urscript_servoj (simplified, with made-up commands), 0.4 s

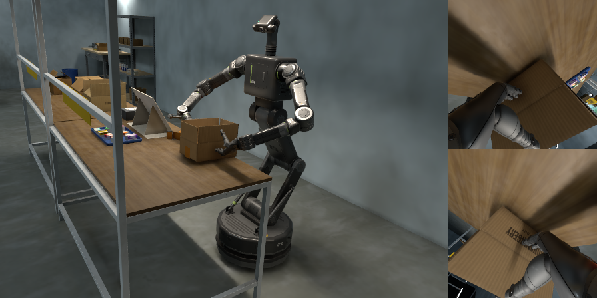R joints 36 50 -65 83 136 -52 78, 413 -118 906, 0 97 23, 3 23 -97, 96, tips 15 -12 123, 21 102 125, 4 109 124, -13 107 122, -28 103 103. L joints 34 49 -61 82 134 -56 78, 414 125 908, -1 -97 24, -2 24 97, 96, tips 15 12 123, 21 -106 124, 4 -105 126, -13 -106 122, -28 -104 102. Torso joints 383. Base. Camera 1457 1629 1491, -55 -77 -32, -82 57 5
right: servoj([0.6273, 0.8708, -1.1357, 1.4469, 2.3670, -0.9133, 1.3561])
right: rq_move(0)
right: set_thumb([0.015, -0.012, 0.123])
right: set_index([0.021, 0.102, 0.125])
right: set_middle([0.004, 0.109, 0.124])
right: set_ring([-0.013, 0.107, 0.122])
right: set_little([-0.028, 0.103, 0.103])
left: servoj([0.5916, 0.8607, -1.0652, 1.4246, 2.3336, -0.9693, 1.3650])
left: rq_move(0)
left: set_thumb([0.015, 0.012, 0.123])
left: set_index([0.021, -0.106, 0.124])
left: set_middle([0.004, -0.105, 0.126])
left: set_ring([-0.013, -0.106, 0.122])
left: set_little([-0.028, -0.104, 0.102])
set_torso([0.383])
set_base([0.000, 0.000, 0.0000])

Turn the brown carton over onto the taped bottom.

right: servoj([0.6246, 0.8493, -1.1348, 1.4293, 2.3829, -0.9256, 1.3606])
right: rq_move(1)
right: set_index([0.021, 0.106, 0.124])
right: set_middle([0.004, 0.103, 0.127])
right: set_ring([-0.013, 0.107, 0.121])
right: set_little([-0.028, 0.104, 0.102])
left: servoj([0.5882, 0.8400, -1.0649, 1.4082, 2.3480, -0.9789, 1.3679])
left: set_middle([0.004, -0.108, 0.126])
